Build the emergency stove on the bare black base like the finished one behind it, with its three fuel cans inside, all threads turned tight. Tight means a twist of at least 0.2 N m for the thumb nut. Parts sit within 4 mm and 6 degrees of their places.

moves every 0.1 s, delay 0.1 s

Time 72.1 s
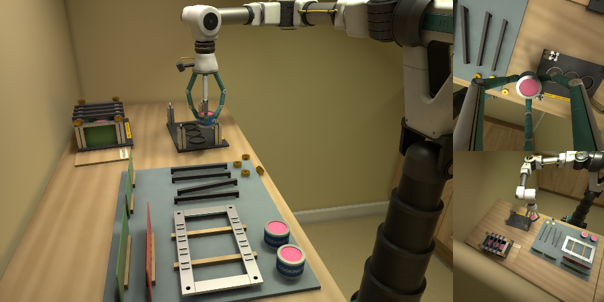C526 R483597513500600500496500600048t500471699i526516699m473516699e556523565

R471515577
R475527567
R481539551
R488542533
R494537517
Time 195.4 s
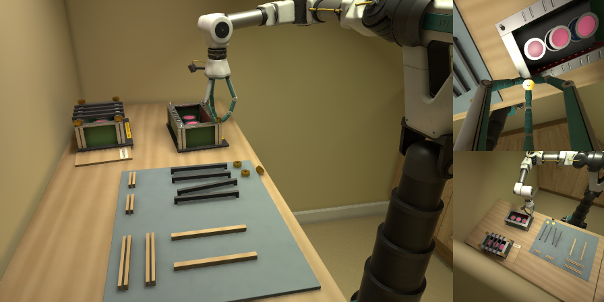C526 R493605525500600500576500565021t500484699i515509699m485509699e569520571

R501499499500578500500
R501499499500578500500
R502499500500578500500
R501499499500577500500
R501499499500577500500
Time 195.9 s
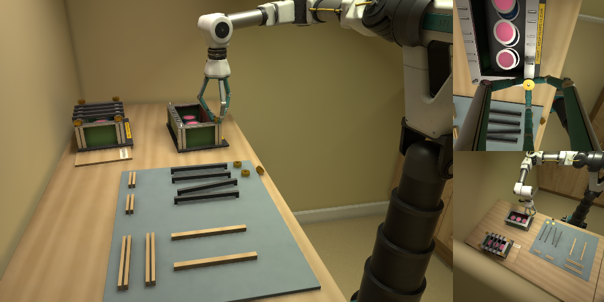C526 R493605526500600500592500461021t500484699i514509699m485509699e569520571

R501499499500578500500
R502499499500578500500
R502499499500578500500
R501499499500578500500
R501499499500578500500
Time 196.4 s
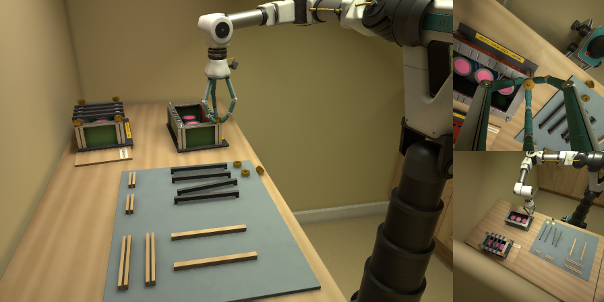C526 R493605526500600500517500401021t500484699i515509699m485509699e569520571

R501499499500578500500
R501499499500564500500t500504499i495497499m504497499
R501499499500541500500t500501500i499500500m500500501
Rt500499500i501501500m499501500
Rt500498500i501501500m498501500
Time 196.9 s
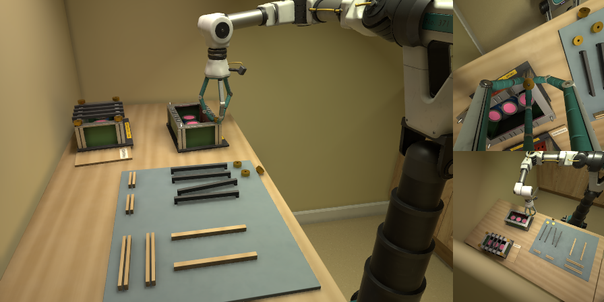C526 R493605526500600500428500431022t500483700i515509700m484509700e569520571

Rt500498499i502501499m498501499
Rt500497500i502501500m497501500
Rt500495500i504502500m496502500
hold
Rt500497500
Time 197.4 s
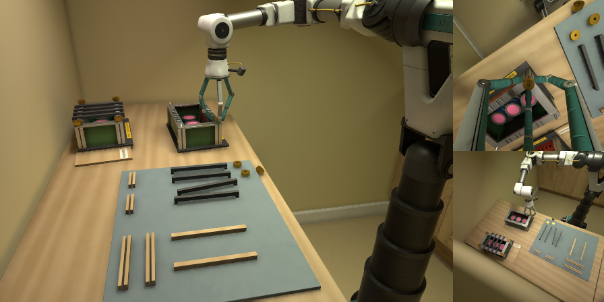C526 R493605526500600500424500435030t500479699i518511700m481511699e569520571

hold
R502498499500486500500i501500500
R502498499500463500500
R501498499500441500500
R501498499500429500500
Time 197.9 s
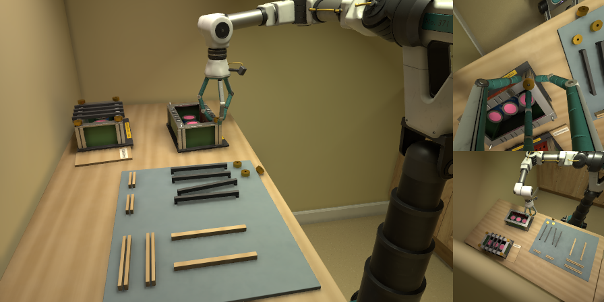C526 R493605526500600500435500424036t500476700i521512700m479512700e569520571

R501499499500424500500
R501499499500423500500
R501499499500423500500
R501498499500422500500
R501498499500422501500
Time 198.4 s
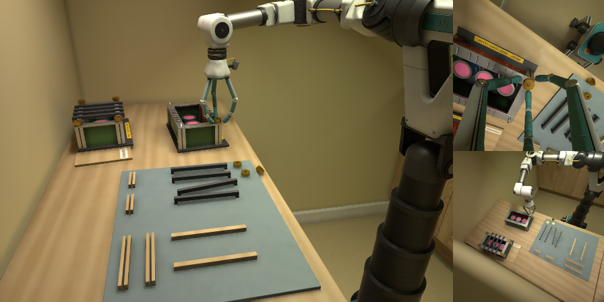C526 R493605526500600500534500406036t500476700i521512700m479512700e569520571

R501498499500422501500
R502498499500422501500
R502499499501422500500
R501499499501423500500
R501499499500423500500
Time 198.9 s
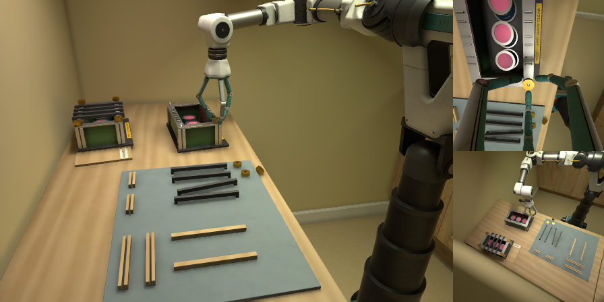C526 R493605526500600500599500489036t500476700i521512700m479512700e569520571

R501498499500423500500
R501498499500422500500
R501498499500422500500
R501499499500422500500
R501499499500422500500
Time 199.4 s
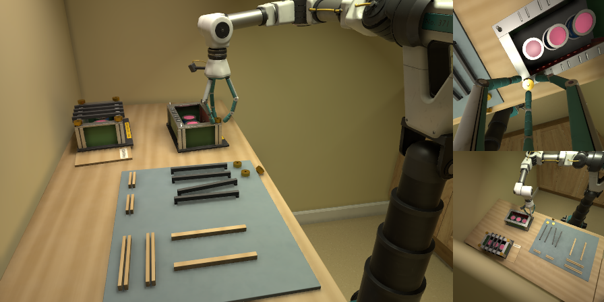C526 R493605526500600500554500584036t500476700i521512700m479512700e569520571

R501499499500422500500
R501498499500422500500
R501498499500422500500
R501499499500423500500
R501499499500423500500
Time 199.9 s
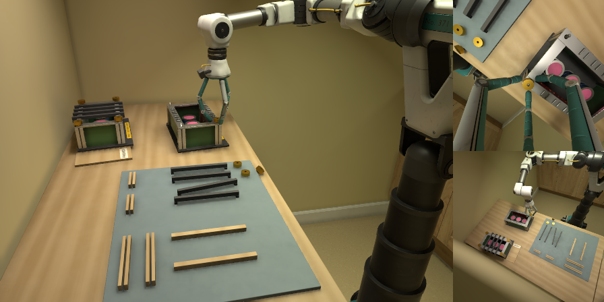C526 R493605526500600500439500579036t500476700i521512700m479512700e569520571

R502499499500422500500t500505500i495497500m504498500
R501498499500422500500
R501498499500435500500t500505500i495497500m504498500
R501498499500459500500t500505500i495497500m504497500
R502499499500493500500t500505500i495497500m504497500
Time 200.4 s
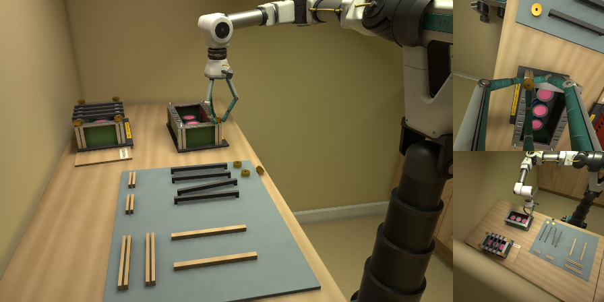C526 R493605526500600500401500487025t500481700i516509700m483510699e569520571

R502499499500528500500t500500499i499499499m504497500
R501499500500552500500t500503499i496497498m502499499
R501499499500565500500t500507498i490495496m507495497
R501499499500569500500t500510498i487494496m509492496
R502499499500570500500
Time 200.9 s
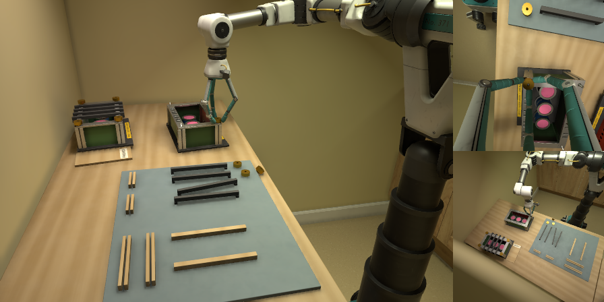C526 R493605526500600500407500536022t500483699i515508700m486510699e569520571

R501499499500570500500
R501499499500571500500m508491496
R501499499500571500500
R502499499500571500500
R502499499500570500500
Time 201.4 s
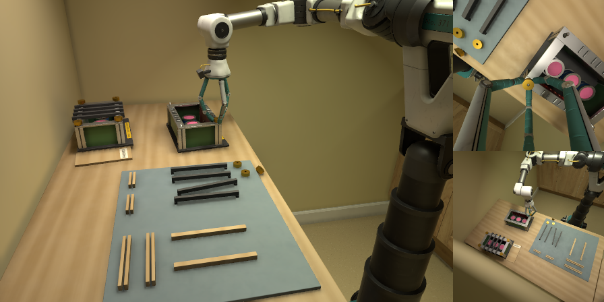C526 R493605526500600500480500598021t500483700i514509699m485509699e569520571

R502498499500570500500
R501498499500571500500
R501499499500571500500
R501499499501559500500
R501499499501537500500i490494497m508491497
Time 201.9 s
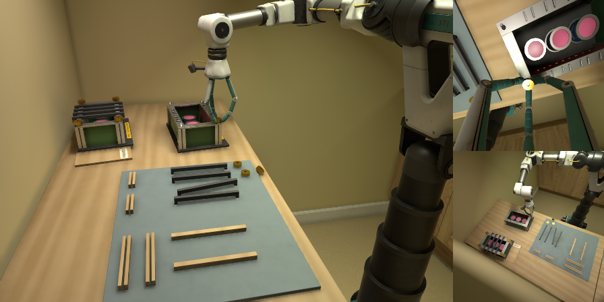C526 R493605526500600500572500569021t500483700i514509699m485509699e569520571

hold
hold
hold
hold
hold
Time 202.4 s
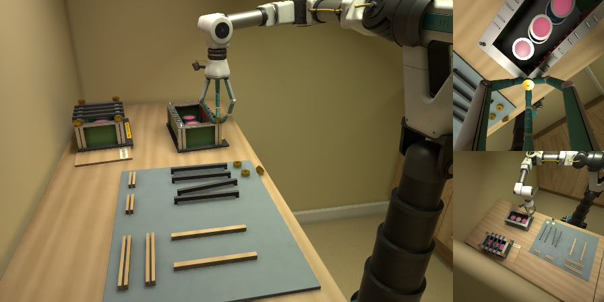C526 R493605526500600500586500551021t500483700i513509700m485509699e569521571

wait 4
R501500499500511500500t500512496i486492495m513488494
R501500499500522500500t500513495i485491494m514487493
R501499499500531500500
R501499499500533500500t500514495i484489493m515486493
R501499499500534501500t500513496i486490494m514487494
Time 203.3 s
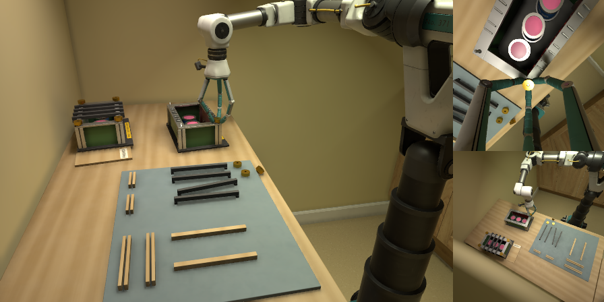C526 R493605526500600500594500534020t500483699i513509699m485509699e569521571

R501499499500534501500
R501499499500534500500t500514496i485490494m515486493
R500499499500534500500t500516495i482489493m517485492
R500499499500535500500t500514495i484490494m515486493
R500499499500535500500t500514496
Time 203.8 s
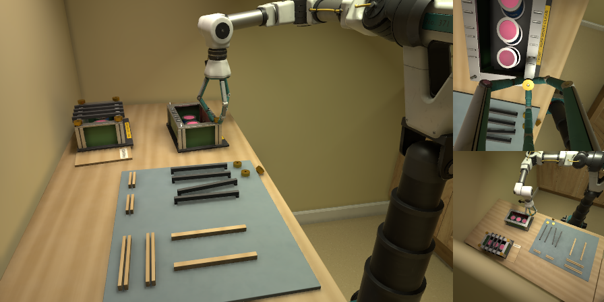C526 R493605526500600500599500485020t500483699i513509699m485509699e569520571

R501499499500535500500t500516495i482488493m517484492
R501499499500534500500t500517494i480487491m519482491
R501499499500534501500t500518494i478487491m520481491
R500499500500534501500
R500499500500535500500i477488491m518481491
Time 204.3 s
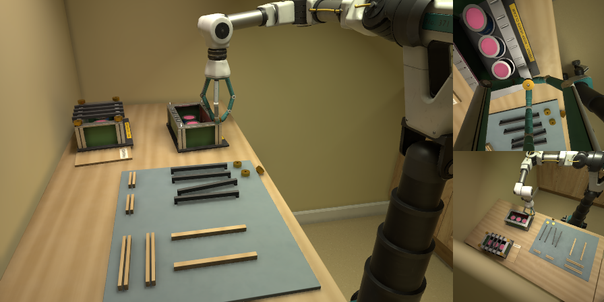C526 R493605525500600500580500440020t500483699i514508699m486509699e569520571

R501499500500533500500
R501499500500527500500
R501499500500520500500i476490491m517479491
R501499500500515500500
R501499500500513500500i475491491m516477490
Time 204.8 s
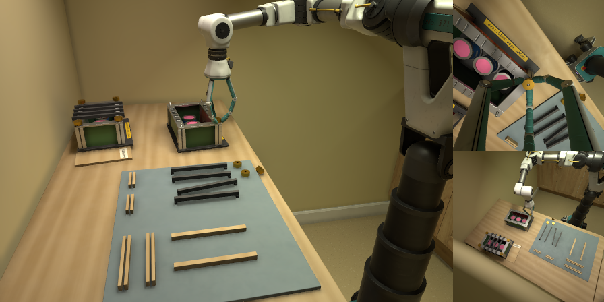C526 R493605525500600500547500412020t500483699i515507700m487510699e569520571

R501499500500512500500
R502499500500512500500i473491490m518486491
R502499499500512500500
R502499499500512500500m520489491
R501498499500499500500
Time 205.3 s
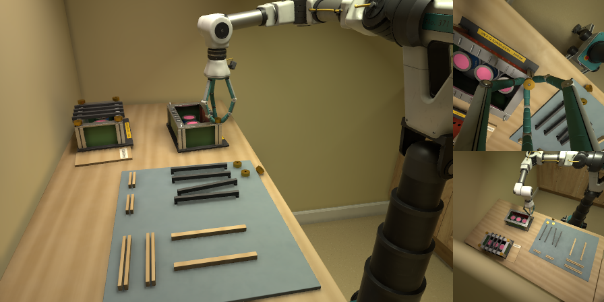C526 R493605526500600500531500405019t500485699i516507700m485504699e569520571

hold
hold
hold
R502499499i472491489m520489491
Rt500514495i476492491m518491493
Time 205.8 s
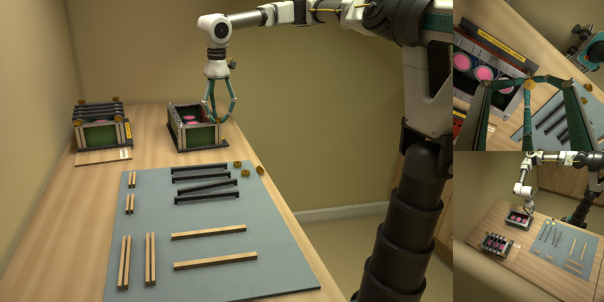C526 R493605526500600500534500406019t500485699i516508700m486505699e569521571

Rt500506498i490497497m507496497
Rt500499500i500500501m499500500
Rt500499500i501500500m499500500
Rt500498500i501501500m499500500
Rt500498500i502501500m499501500
Rt500496500i504503500m496502500
R501498499t500493500i504503499m495505500
Rt500495500i502503499
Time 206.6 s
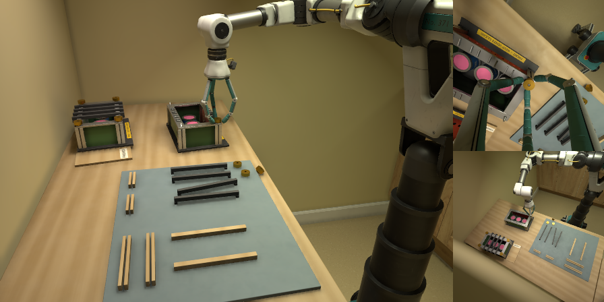C526 R493605526500600500534500406029t500480699i520510701m481507699e569520571

Rm498504500
R501498499t500500501
R501491499
R502481498t500498501i502501500m498502501
R504474491500496500500
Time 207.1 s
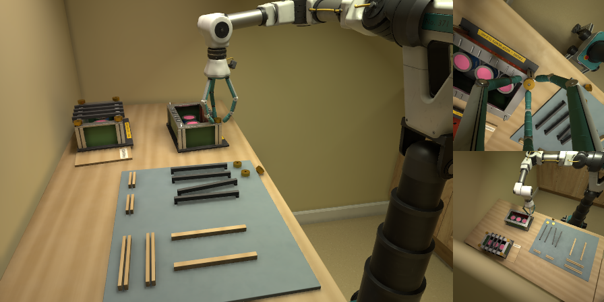C526 R493603526500600500534500406037t500476700i522513700m478512699e569520571

R508473483500490500500t500498500
R512481472500473500500
R515492465500456500500
R516502462500442500500
R516508462500436500500
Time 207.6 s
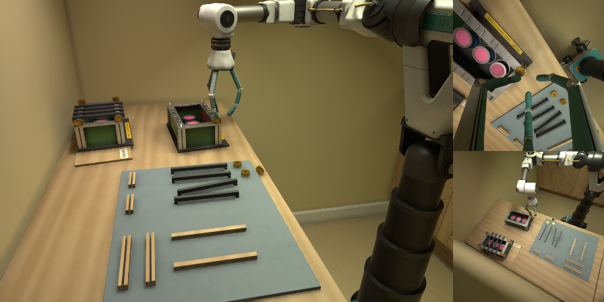C526 R497597517500600500563500422040t500474700i523513700m477513700e568521571

R515510463500434500500
R515512464500433501500
R515513465500433500500
R515514465500433500500
R515514465501433500500
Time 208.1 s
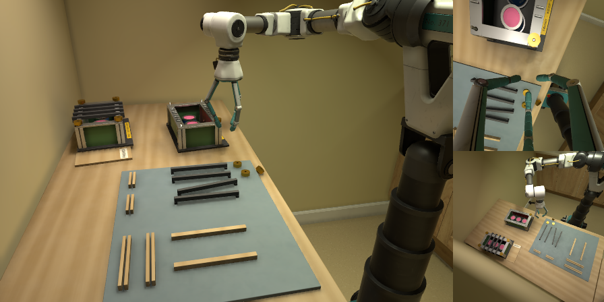C526 R503603501500600500599500516040t500474700i523513700m477513700e562534567

R515514464500433500500
R515518464500437500500
R515523464500444500500
R513525471500460500500
R509523481
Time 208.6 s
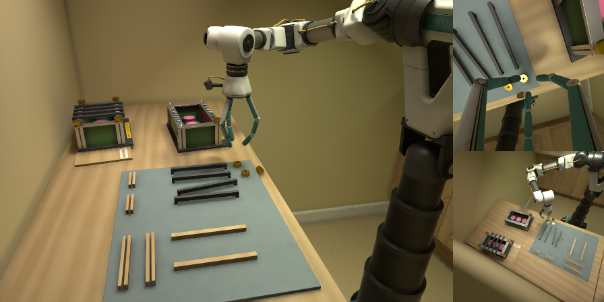C526 R509611486500600500553500585040t500474700i523513700m477513700e556545560

R505516491500491501500
hold
hold
hold
hold
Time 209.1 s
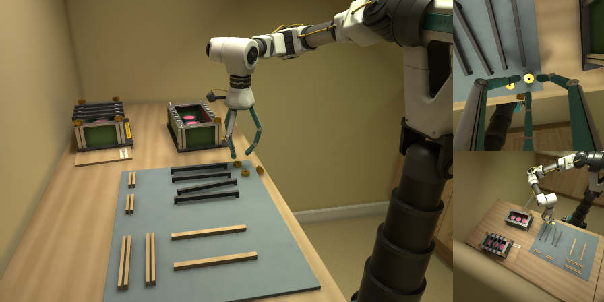C526 R510615484499600500546500589040t500474700i523513700m477513700e556547560

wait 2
R501505500500493500500
R501512500500486500500
R501519500500485499500
R500522499500488500500t500504500i497498500m503498500
R501520499t500506500i495497500m505497500
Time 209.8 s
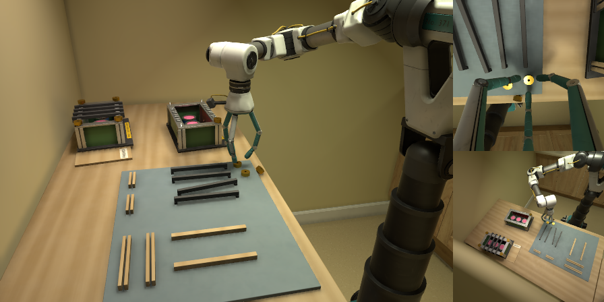C526 R509621485500600500533500594039t500474700i523513700m477513700e557548559

R501516499t500506500m505497500
R502509500500499500500t500506500i495497500m505497500
Rt500506500i495497500m505497500
Rt500506500i495497500m505497500
R501499499t500501500i499500500m501500500
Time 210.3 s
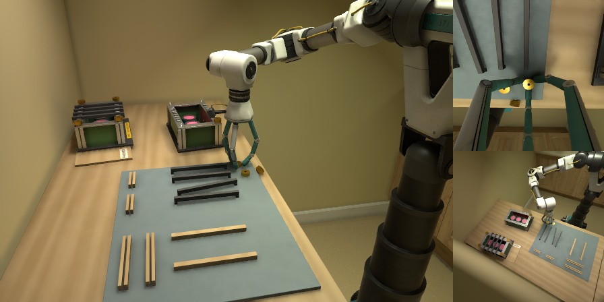C526 R510625485500600500531500595023t500483700i516509700m484509700e557549559

Rt500505498i494497498m506497498
Rt500509496i489494495m511494495
Rt500512496i485491494m515491494
hold
R501494499
R500485500
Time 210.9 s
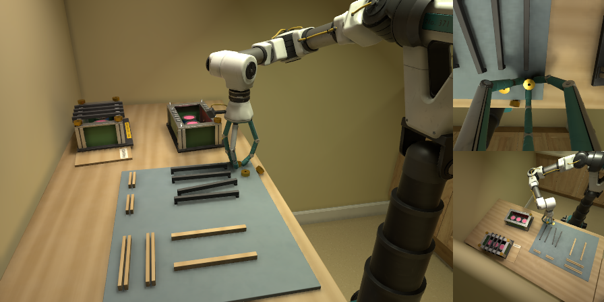C526 R509625485500600500531500595021t500485699i515509699m485508699e557550559

R497471505
R491457512500498500500
R483450524500495500500
R474450536500490500500
R466455548500484500500
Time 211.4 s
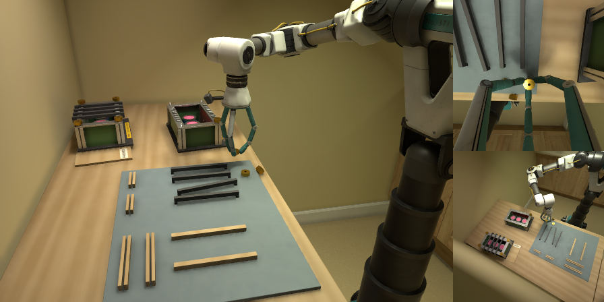C526 R505612490500600500528500596021t500485699i515509699m485508699e557541562

R460463556500478500500
R457472560500475500500i485490495m514493495
R455479562500473500500
R454484563500473500500
R454488564501473501500
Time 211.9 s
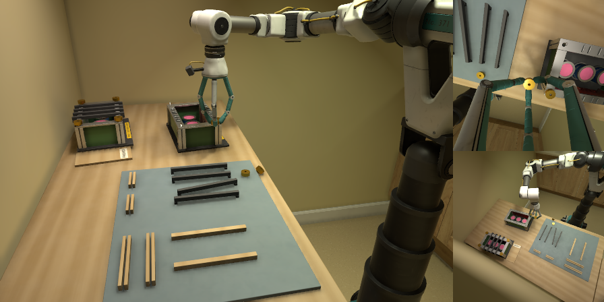C526 R490600511500600499500501600021t500485699i516509700m486509699e560533566

R454491564501473501500
R454493564501472501500
R454494565501472501500
R454495564501472501500
R454495564501474501500t500510497i485492494
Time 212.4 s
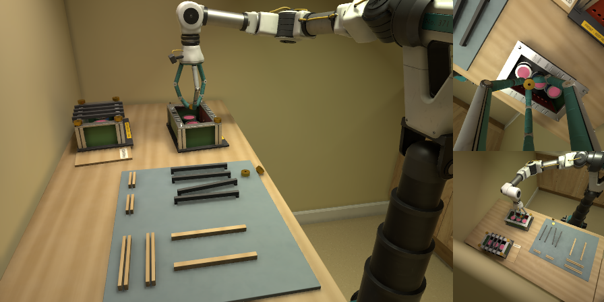C526 R470596538500600499462501592020t500485699i516509700m486509699e555534563

R454495563501476501500
R457497558501481501500
R464502550502487501500
R474508536502492501500
R485513522
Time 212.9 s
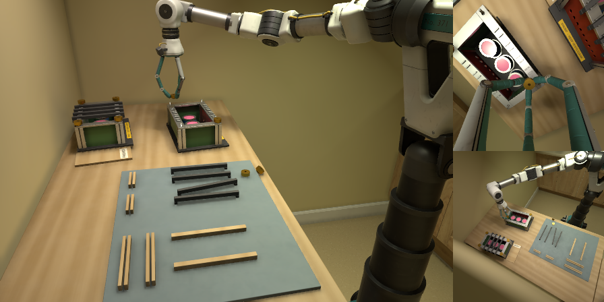C526 R451595564500600498436502576020t500485699i516509699m486509699e540533551

R494512510
R499507503
hold
R502499498
hold
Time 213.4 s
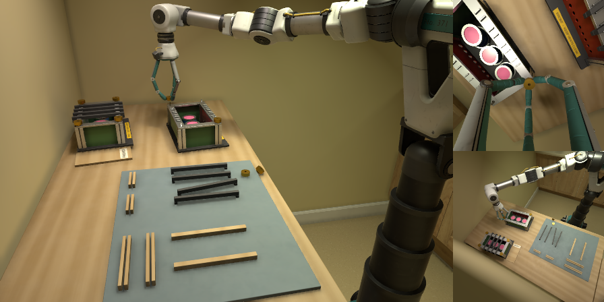C526 R447600571500600500433500574020t500485699i516509699m486509699e534531546

hold
hold
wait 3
R504497498
hold
hold
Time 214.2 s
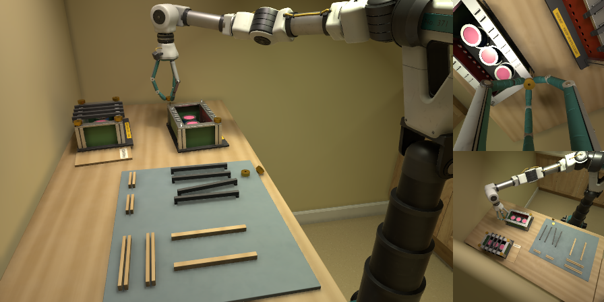C526 R447600570500600500433500574020t500485699i516509699m486509699e535532547

hold
R503498499
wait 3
R504499498
R504501498
R504503498
R503504498
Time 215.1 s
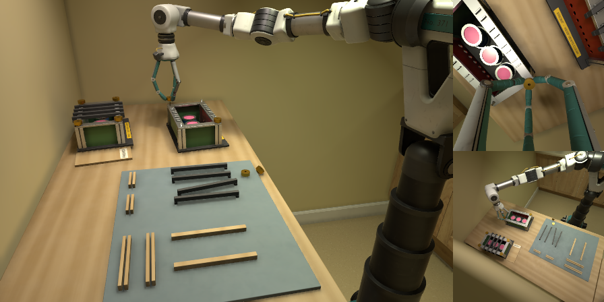C526 R447600570500600500433500574020t500485699i516509699m486509699e535532547

R502504498
R502505498
R503505498
R503504499
hold
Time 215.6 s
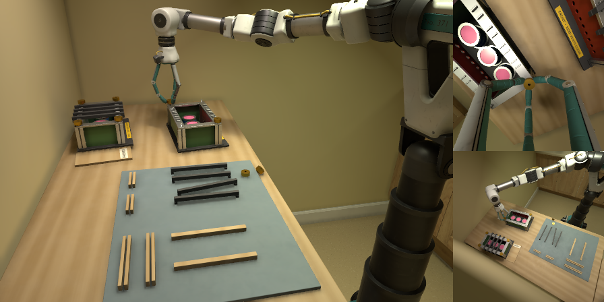C526 R447603570500600500433500574020t500485699i516509699m486509699e535533547

hold
hold
hold
R503498498500524500500
R503498498500548500500
R502498498500566500500
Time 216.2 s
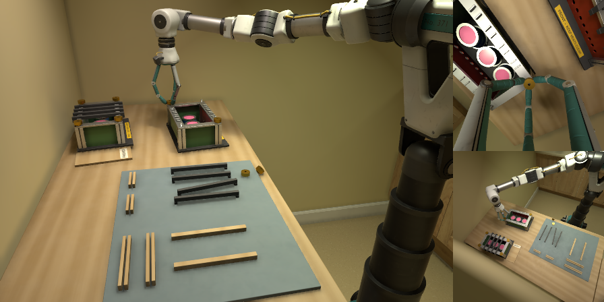C526 R447604570500600500443500582020t500485699i516508699m487509699e535534547

R502498498500572500500i483492494
R502498498500574500500
R501498498500574500500
R501498499500574500500
R501498499500575500500
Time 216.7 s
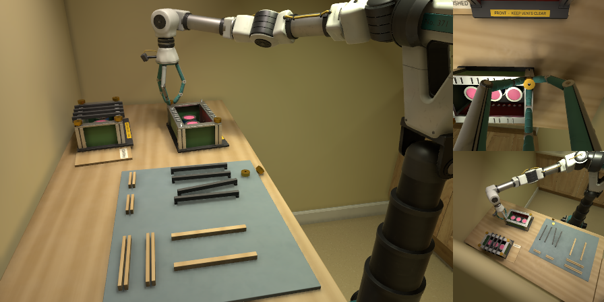C526 R447604570500600500540500592020t500485699i516508699m486509699e534534546

R502498499500575500500
R502498500500575500500e494503492
R502498500501574500500
R502498500501574500500t501509497i482493493m512492495
R503498500501575500500
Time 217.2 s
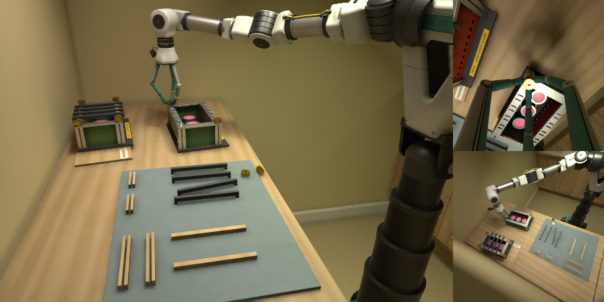C526 R446604570500600499598500519020t500485699i516509699m486509699e534535545

R503498500500575500500t501509497i483493494
R503498500500575500500
R503498500500575500500t501509497i485491494m514494495
R503498500500575500500
R504498500501574500500
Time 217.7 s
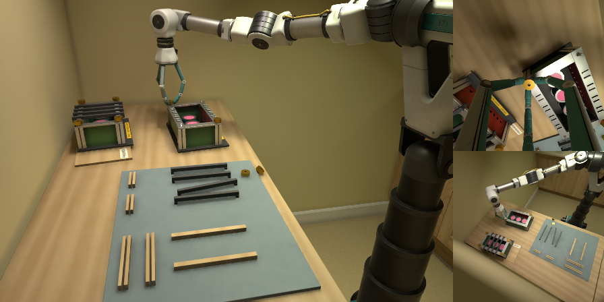C526 R446604570500600500564500423020t500485699i514510699m485508699e533535544

R504498500501574500500
R504498499501574500500
R505498499500575500500
R505498499500575500500
R505498499500575500500
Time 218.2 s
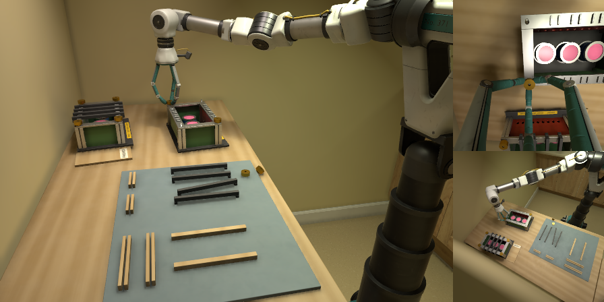C526 R446604571500600500454500411020t500485699i515509699m485509699e534536545

R504498499500575500500
R504498498500575500500
R504498498500571500500t501506499i488493496m510494497
R504498498500551500500t500502500i496498499m503498499e497503495
Rt500499500i500501500m499500500e497502495
